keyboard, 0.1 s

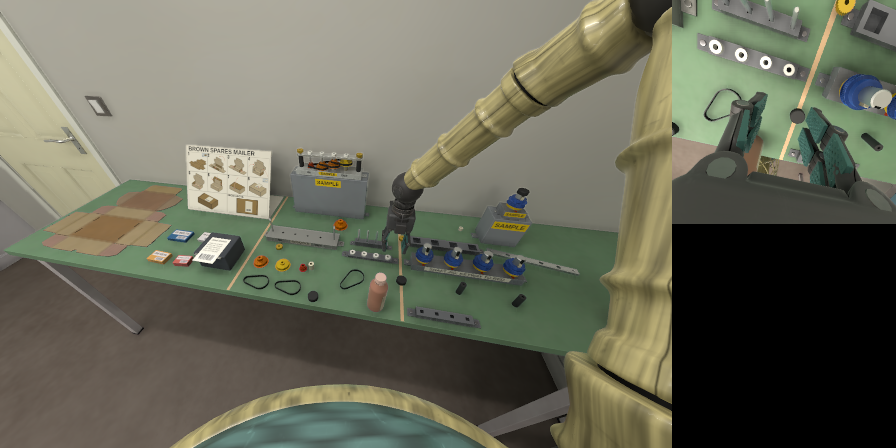R 204 562 550, 1 100 0, 98 -1 -20, 54. Base. Camera 1576, 0 65 76, 100 0 0

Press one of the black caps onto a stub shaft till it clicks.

> a24 f1 s4
